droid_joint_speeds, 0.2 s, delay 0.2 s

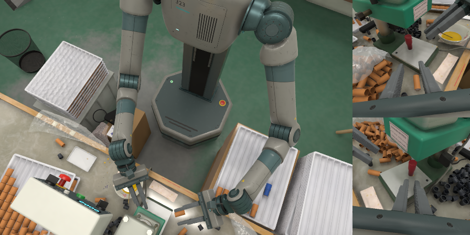R joints 29 -1 -25 83 -150 59 -20, 750 73 82, 57 58 -59, 71 -70 0, 14. L joints 26 33 -22 89 -110 57 142, 719 223 90, 52 -62 -59, -76 -65 0, 38. Torso joints 746. Base. Camera 699 189 1136, -31 -14 -94, -42 91 1

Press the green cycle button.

[0.04, 0.05, 0.16, 0.62, -0.03, 0.35, 0.26, 0.89, 0.00, 0.00, 0.00, 0.00, 0.00, 0.00, 0.00, 0.70, -0.001, 0.000, 0.000, 0.00]
